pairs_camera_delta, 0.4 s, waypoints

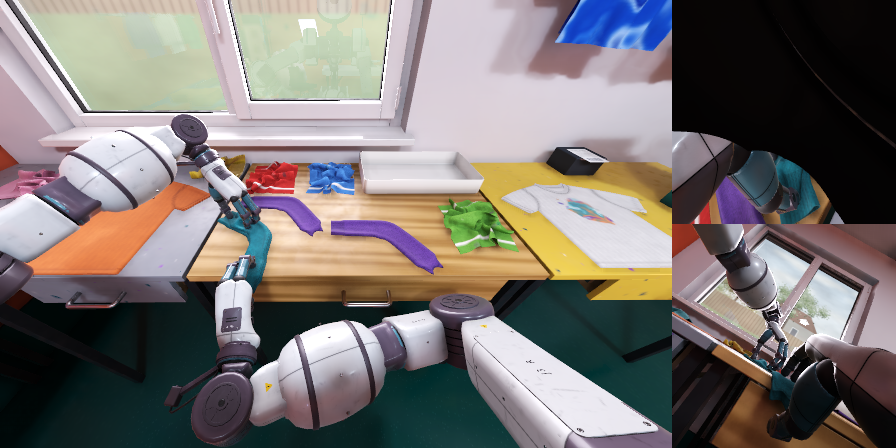R -217 147 546, -11 -10 99, -7 -99 -11, 70, tips 21 13 154, 30 103 155, 6 103 154. L -296 -19 680, 0 74 67, -89 -31 35, 60, tips 21 -18 154, 29 -98 155, 6 -98 154. Base. Head 0 42. Camera 1224, 0 -74 -67

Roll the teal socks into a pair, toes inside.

R: position x=-2 y=-14 z=+16 rotation rx=+0.0 ry=+0.7 rz=+0.7 thumb thumb_x=+0 thumb_y=+0 thumb_z=+0 index index_x=+0 index_y=+0 index_z=+0 middle middle_x=-1 middle_y=-1 middle_z=+0 | L: position x=+0 y=+1 z=+1 rotation rx=+0.0 ry=-0.1 rz=+0.1 grip=+1 thumb thumb_x=+0 thumb_y=+0 thumb_z=+0 index index_x=+1 index_y=-1 index_z=+0 middle middle_x=+0 middle_y=+0 middle_z=+0 | base forward=+0 left=+0 turn_left=+0.0
